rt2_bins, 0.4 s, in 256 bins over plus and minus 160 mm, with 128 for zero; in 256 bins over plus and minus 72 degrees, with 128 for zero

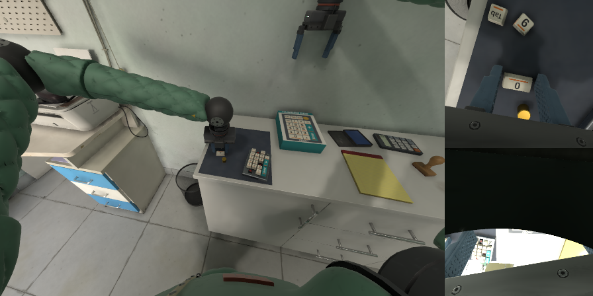R 741 -406 326, 0 0 -100, 0 -100 0, 110. L 579 -50 25, 20 -3 -98, -15 -99 0, 41. Camera 143 -12 466, 71 -8 -70, -11 -99 0

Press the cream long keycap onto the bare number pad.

0 128 128 128 128 128 128 0 128 128 128 128 128 128 186
